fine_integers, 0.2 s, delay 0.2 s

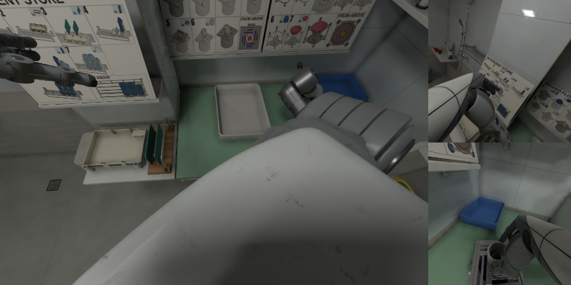R 238 -799 150, 30 -27 -92, -69 -72 -1, 27, tips 13 19 134, 17 75 135, 7 49 68, -11 47 60. L 403 -20 635, 27 -76 -59, -94 -34 0, 104, tips 9 10 133, 25 -112 135, 7 -113 135, -11 -113 131. Base. Camera 100 -46 781, 35 -32 -88, -67 -74 0
23844,-79901,14986,27344,-10970,5735,2680,1337,1897,13418,1684,7543,13545,675,4850,6795,-1069,4702,6020,40295,-2007,63486,19713,-13849,10054,10370,877,987,13310,2492,-11248,13484,653,-11252,13532,-1135,-11324,13128,0,0,0

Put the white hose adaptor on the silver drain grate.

23502,-79582,14401,26887,-10782,6807,1128,1442,3406,13188,1842,6095,13217,675,4853,6788,-1068,4709,6022,40326,-2046,63442,19710,-13845,10065,10370,877,987,13311,2493,-11248,13484,653,-11251,13532,-1135,-11324,13128,1,4,4
